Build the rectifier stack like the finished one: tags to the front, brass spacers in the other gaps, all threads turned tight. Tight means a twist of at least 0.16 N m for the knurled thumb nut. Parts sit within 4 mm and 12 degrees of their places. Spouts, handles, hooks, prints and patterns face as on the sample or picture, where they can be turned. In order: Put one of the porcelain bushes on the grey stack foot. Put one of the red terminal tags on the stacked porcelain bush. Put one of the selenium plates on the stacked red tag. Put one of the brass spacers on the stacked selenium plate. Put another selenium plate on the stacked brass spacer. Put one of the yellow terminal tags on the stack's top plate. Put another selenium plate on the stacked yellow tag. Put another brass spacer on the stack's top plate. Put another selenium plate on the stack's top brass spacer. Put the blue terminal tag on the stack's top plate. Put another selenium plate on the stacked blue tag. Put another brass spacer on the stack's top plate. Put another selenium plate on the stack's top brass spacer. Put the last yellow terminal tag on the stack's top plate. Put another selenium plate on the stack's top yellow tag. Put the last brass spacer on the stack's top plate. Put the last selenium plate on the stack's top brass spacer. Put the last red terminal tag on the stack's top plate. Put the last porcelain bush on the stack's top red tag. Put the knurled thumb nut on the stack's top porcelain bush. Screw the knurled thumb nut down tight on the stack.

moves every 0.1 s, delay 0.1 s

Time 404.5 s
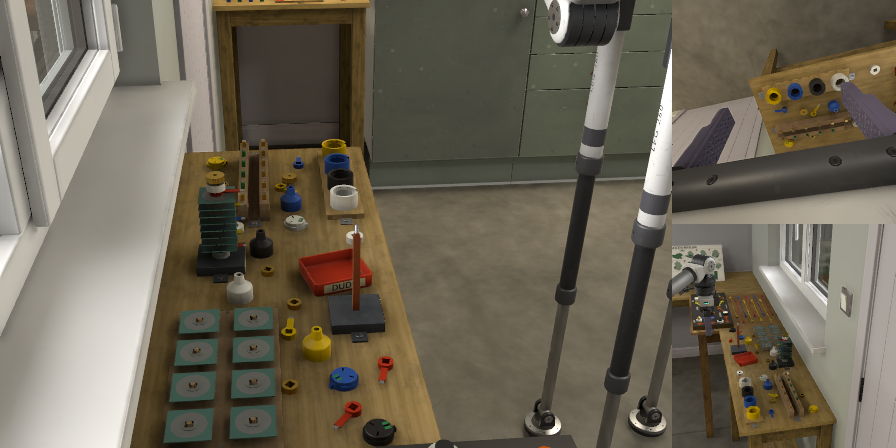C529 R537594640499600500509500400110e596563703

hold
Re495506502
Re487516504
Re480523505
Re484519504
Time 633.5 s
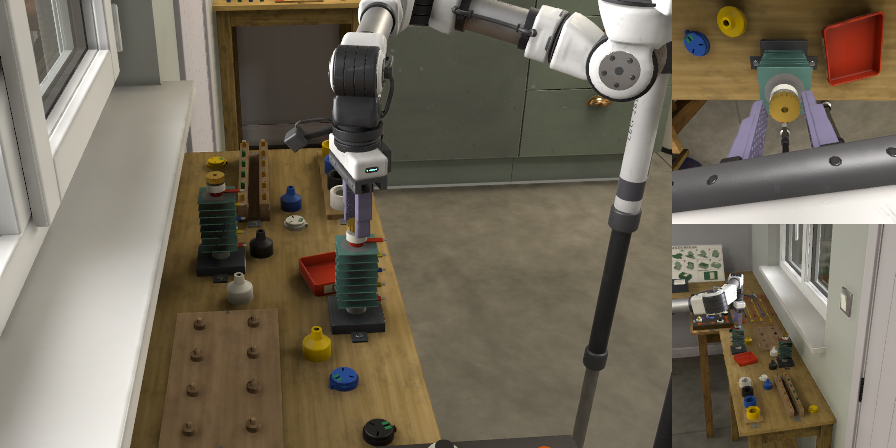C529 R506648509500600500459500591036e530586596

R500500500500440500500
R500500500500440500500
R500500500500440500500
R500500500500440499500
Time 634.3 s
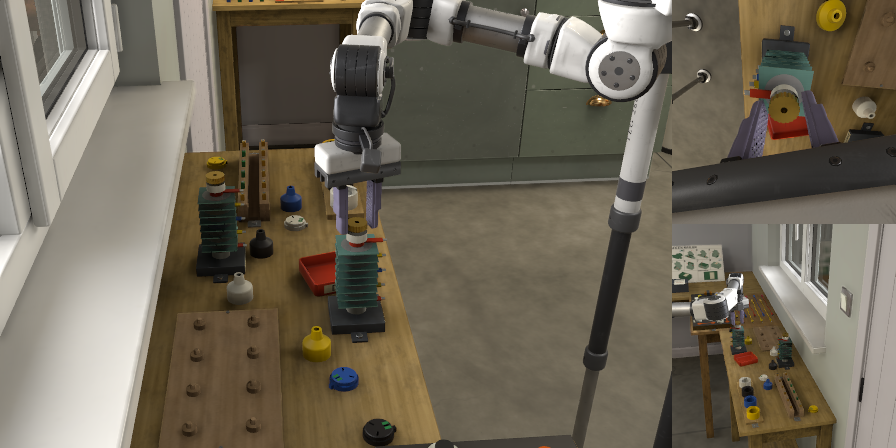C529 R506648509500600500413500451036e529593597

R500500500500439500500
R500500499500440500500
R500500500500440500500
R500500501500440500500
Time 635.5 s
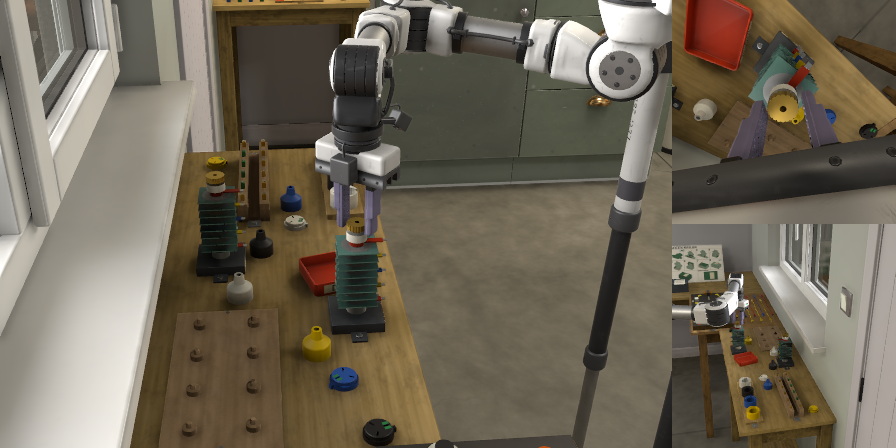C529 R506648508500600500584500445036e528598596

hold
hold
hold
hold
hold
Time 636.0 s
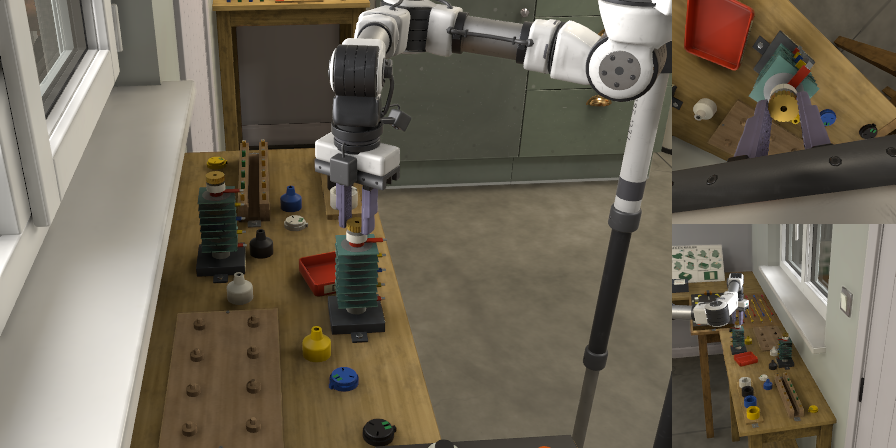C529 R506648509500600500584500445027e528598596

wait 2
R501500500500515500490e500502500
R501500500500531500500
R501500500500546500500
R501500500500554500500
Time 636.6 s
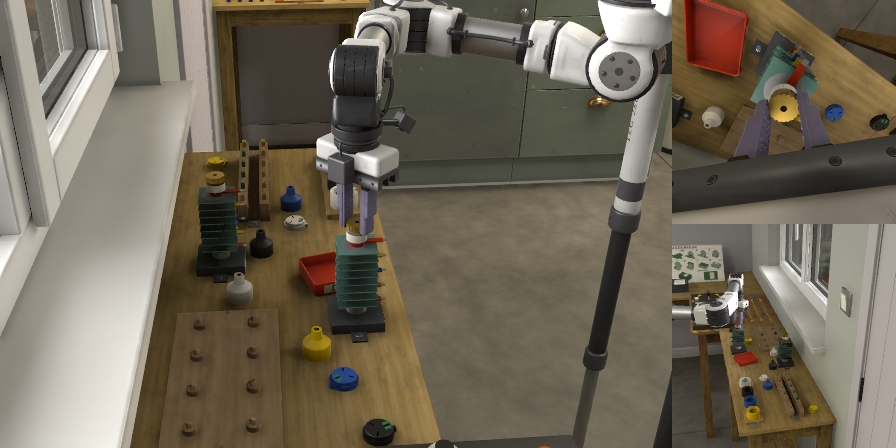C529 R506648509500600500572500430027e529599596

R501500500500559500500
R501500499500561500500
R501500499501561500500e500497500
R501500499501561500500
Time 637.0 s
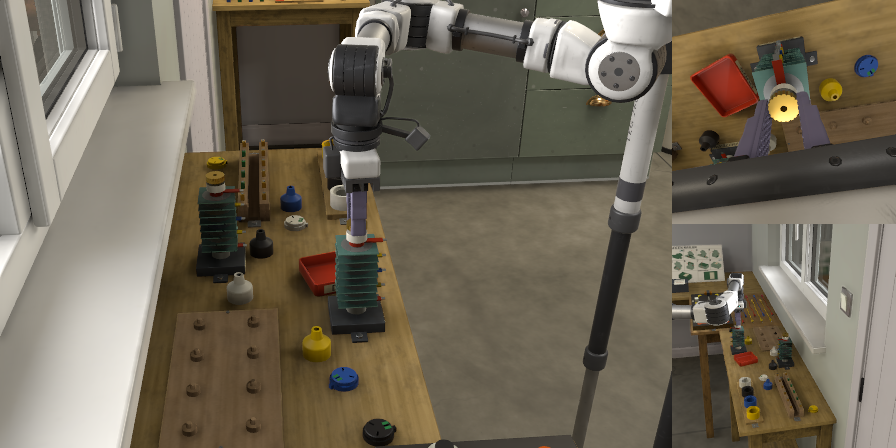C529 R506648509500600500502500400027e529596597

R501500499501560500500
R501500499501561500500
R501500499501561500500
R501500499501561500500
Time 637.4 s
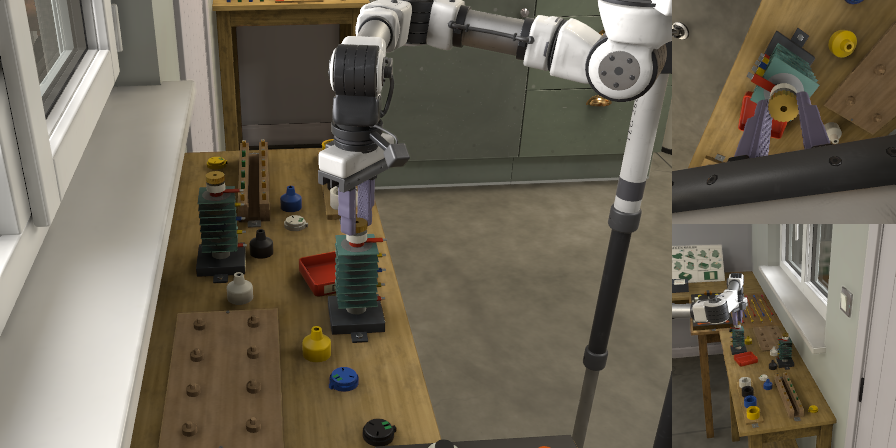C529 R506648509500600500428500431027e529594597

R501500499500560500500
R501500499500561500500
R500500498500561500500e500495498
R500500498500561500500
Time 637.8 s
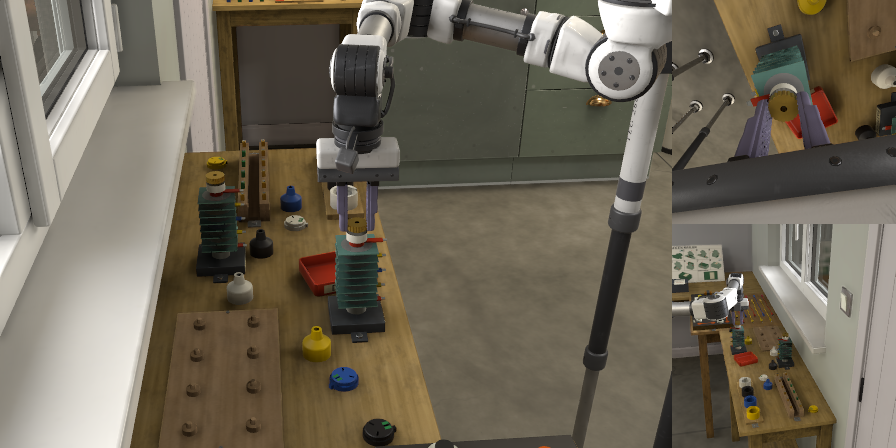C529 R506648509500600500400500506027e530591597

R500500499500561500500
R500500499501561500500
R500500499501561500500
R500500499501560500500
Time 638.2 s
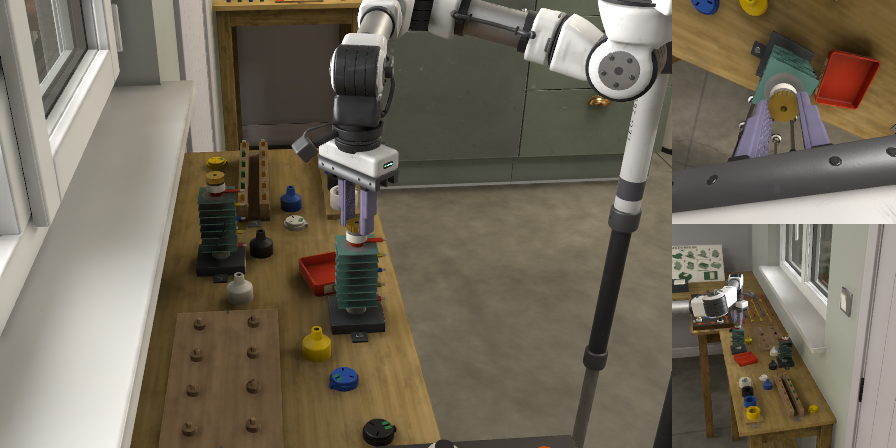C529 R506648509500600500438500578027e530588597

R500500499501560500500
R499500499501560500500
R499500499501561500500e502490499
R499500500501561500500
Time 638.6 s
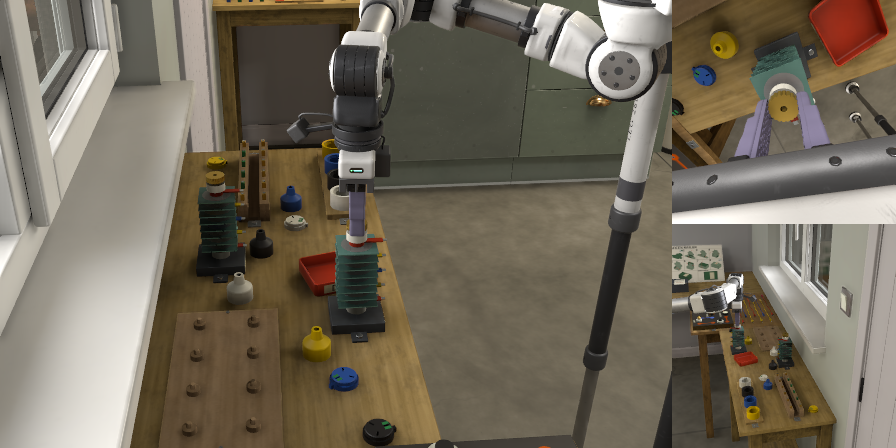C529 R507648509500600500515500599027e531583596

R499500500501560500500
R500500500501559500500
R500500500501552500500
R500500500501541500500
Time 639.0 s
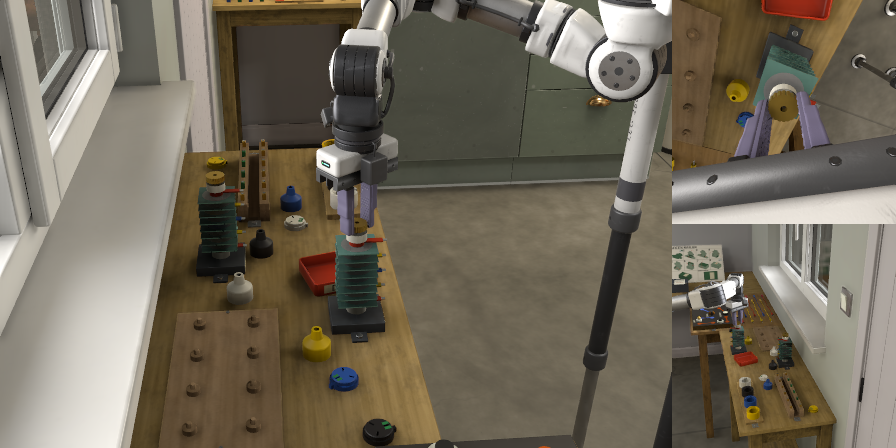C529 R506648508500600499583500556027e532579596

R500500500501524500500
hold
hold
hold
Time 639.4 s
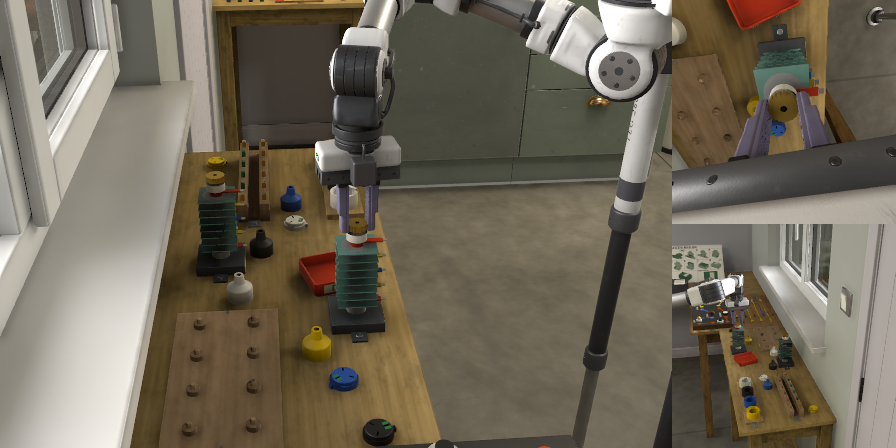C529 R506648508500600499598500520027e533576595

R500500501501500499510
R500500501501500499509
hold
hold
R500500500
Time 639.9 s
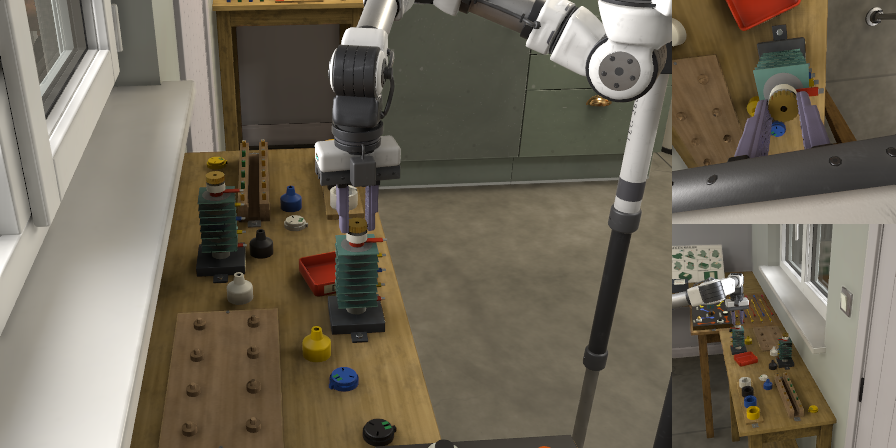C529 R506648508500600500598500520029e533576595

R500500499500500500500
R500500500500492500500
R500500500500479500500
R500500500500463500500e497512503
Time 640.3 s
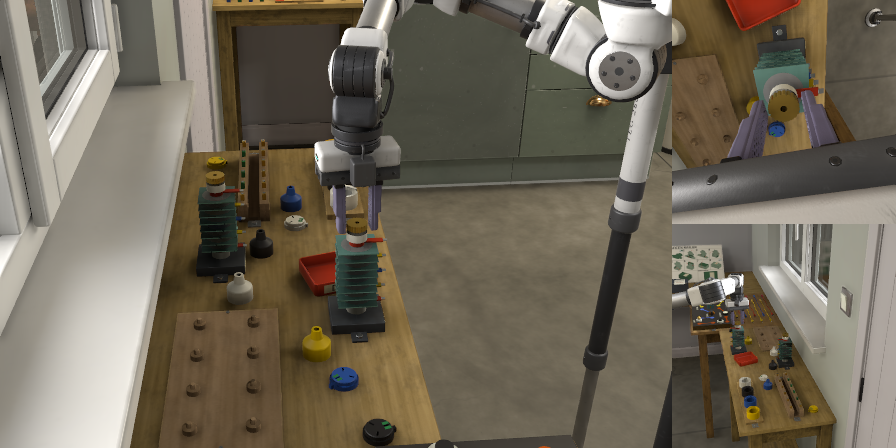C529 R506648508500600500597500523036e532576594

R500500499499450500500
R500500500499443500500
R500500500500440500500
R500500500500440500500
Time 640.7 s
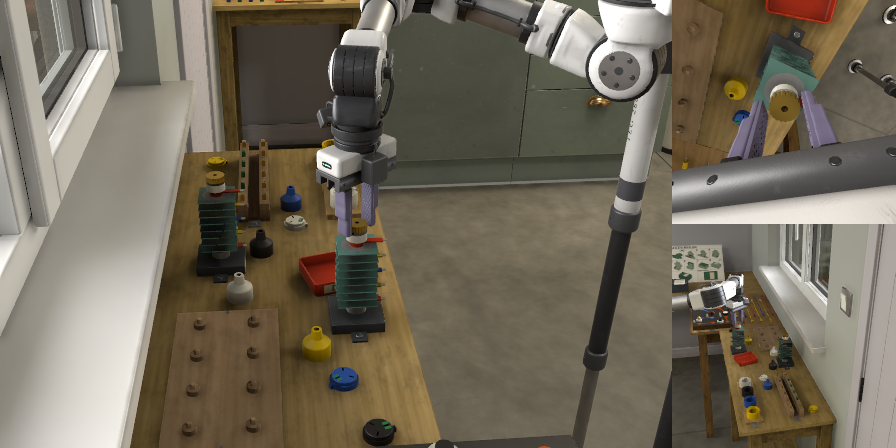C529 R506648508500600500566500575036e531581596

R500501500500440500500
R500501500500440500500
R500500500500439500500
R500499500499440500500
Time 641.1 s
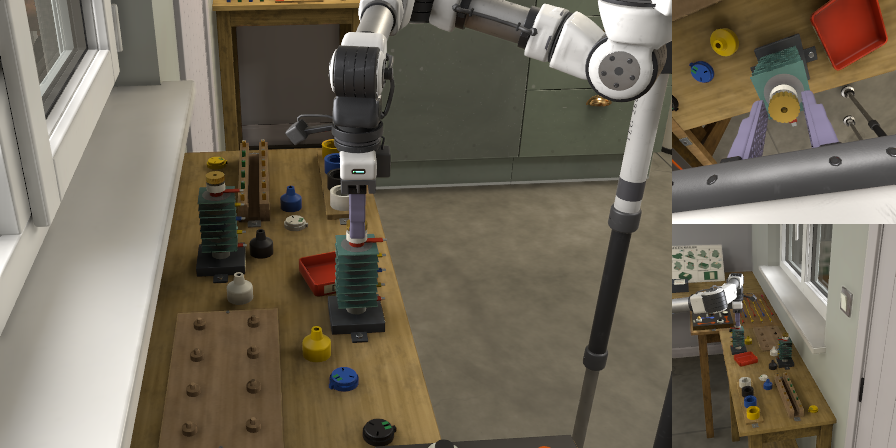C529 R506649509500600500489500599036e530585596

R500500500499440500500
R500500500500440500500e498513501
R500500500500440500500
R500500500500440499500
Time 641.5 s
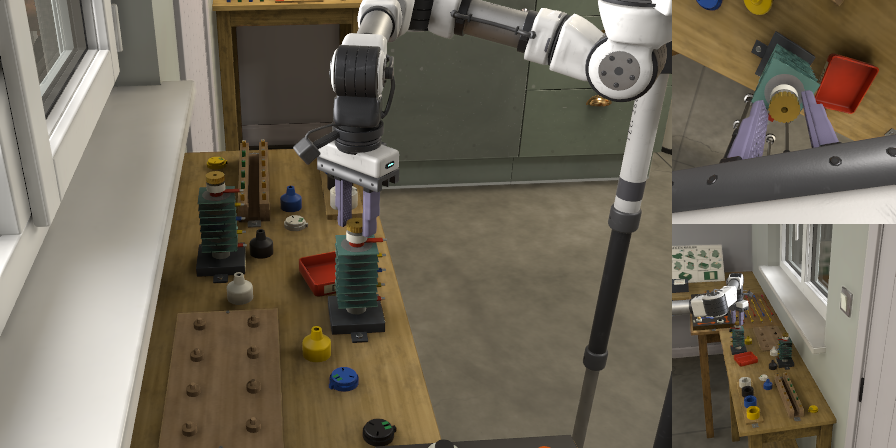C529 R506648509500600500419500559036e530589597

R500500500500440499500
R500500500500439500500
R500500499499439500500
R500500500499440500500
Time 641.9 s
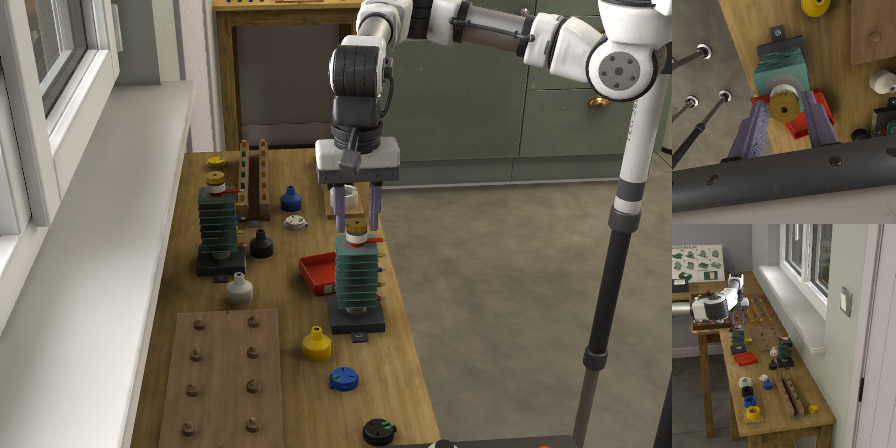C529 R506648509500600500402500480036e529593597

R500500500500440500500
R500500500500440500500
R500500499500440500500
R500500500500440500500
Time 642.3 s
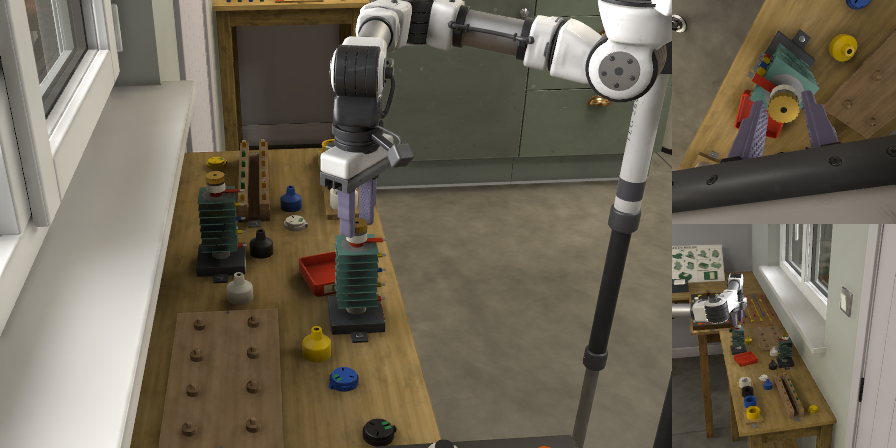C529 R506648508500600500449500414036e529595597

R500500500500440500500
R500500500500440499500
R500500500500440499500
R500500500500444500500e499508499
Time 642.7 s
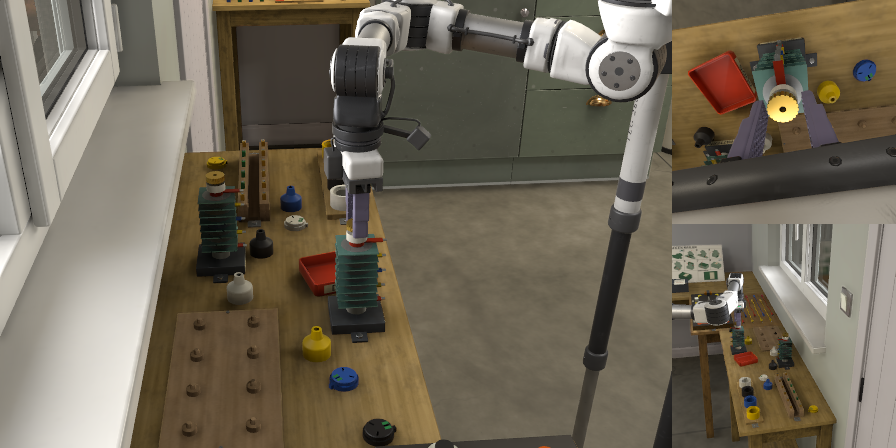C529 R506648508500600500528500404036e529597596

R500500500499452500500
R501500500500467500500
R500500501500484500500
hold
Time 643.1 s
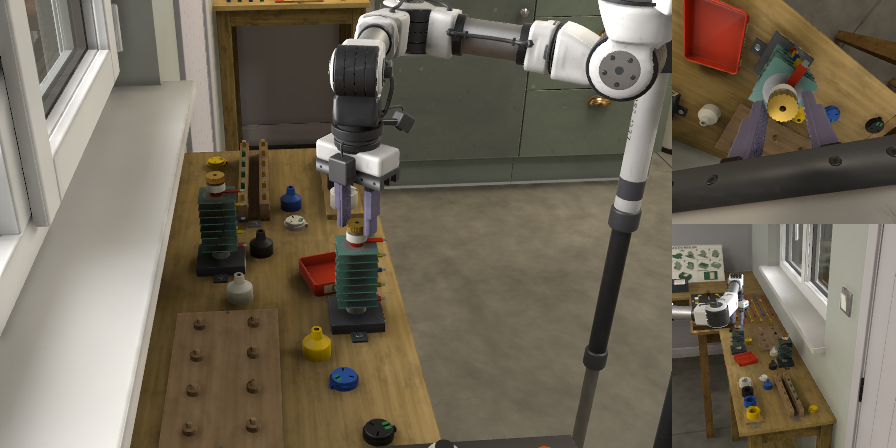C529 R506648508500600500581500441036e528600596

hold
R500501500500500500464
hold
hold
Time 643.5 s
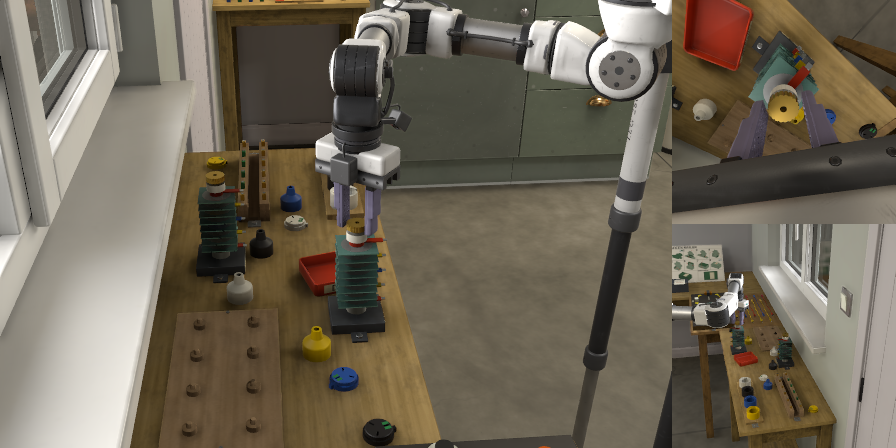C529 R506648509500600500583500445036e528600596

hold
hold
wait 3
R500500499500515500500
R500500499500530500500
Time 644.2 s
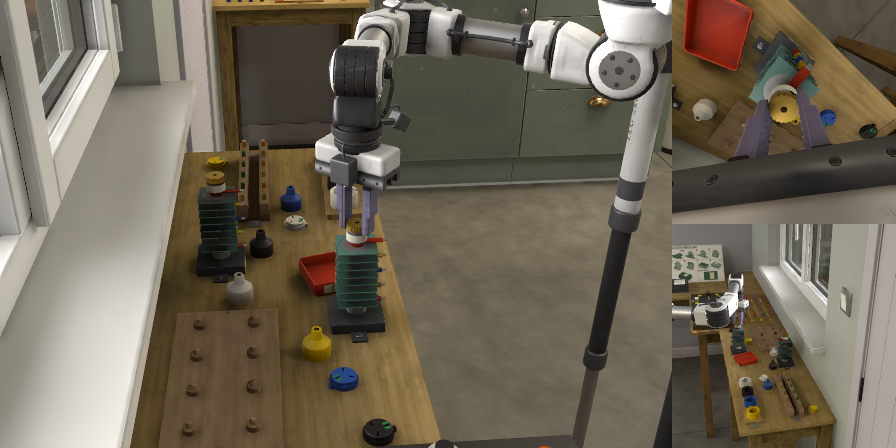C529 R506649509500600500584500445027e528600596

R500500499500545500500
R500500499500553500500
R500500499500558500500
R500500499500560500500
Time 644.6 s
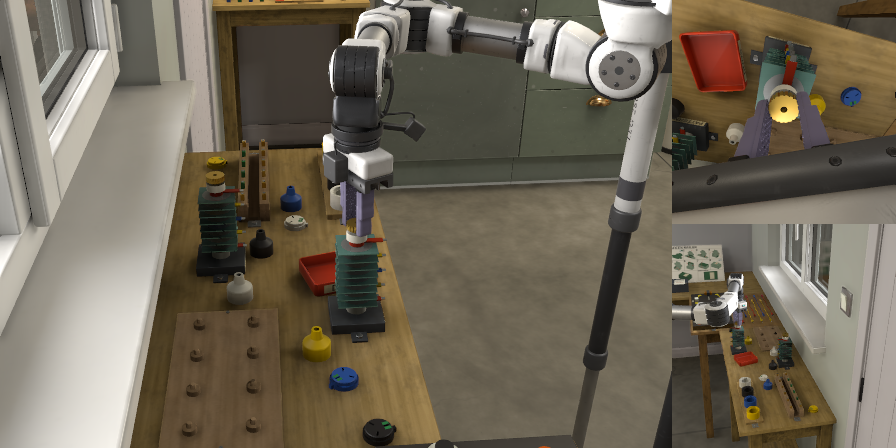C529 R506649509500600500543500410027e529598597

R500500499501560500500
R500500499501560500500e500496499
R500500499501559500500
R500500499501559500500
